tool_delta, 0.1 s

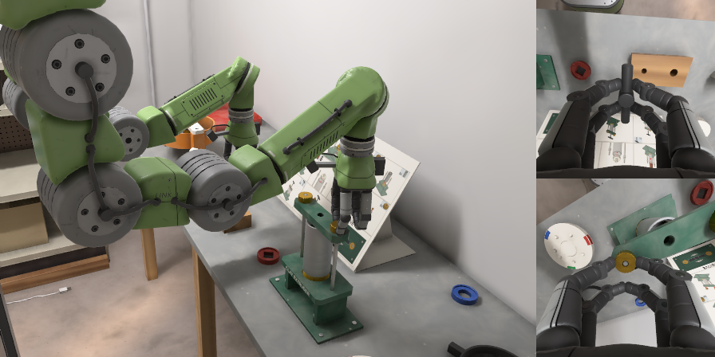R 162 512 810, 0 100 0, -6 0 100, 22, tips 19 -19 146, 18 19 146, -18 4 141, -18 -6 141. L -55 585 1142, 0 100 -1, -47 1 88, 7, tips 19 13 146, 18 -11 146, -18 -11 146, -18 12 146. Base. Camera 756, 1 46 89, 100 -2 0

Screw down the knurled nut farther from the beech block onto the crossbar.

R500498497500500520485t500535481i500454470m500471479r500530479 L500500500500500500493t500483492i500522489m500522489r500477489 B500500500
